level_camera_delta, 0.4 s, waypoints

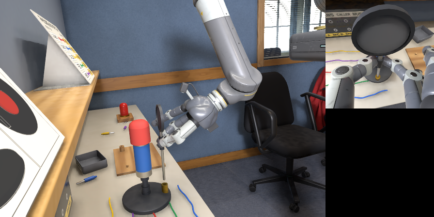R -17 243 633, -85 53 -4, -5 0 100, 6, tips 0 -16 175, 30 98 175, 0 14 178, -30 94 176. Base. Camera 430, -2 23 97, 100 8 0

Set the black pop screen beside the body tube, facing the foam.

R498510498501507499494t500531482m500450464r500501500 B500500500
